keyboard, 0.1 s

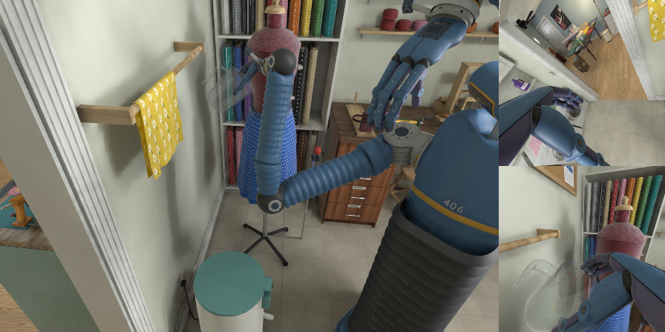R -38 369 1075, -68 69 25, 15 -20 97, 116, tips 16 -23 140, 23 109 141, 6 108 142, -10 105 138. L 270 220 494, 0 100 0, 79 0 62, 116, tips 15 27 139, 23 -111 142, 6 -111 142, -11 -111 137. Camera 1755, 0 57 82, 100 0 0

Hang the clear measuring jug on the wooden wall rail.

R> a1 r20 w10 k3 e3 x15
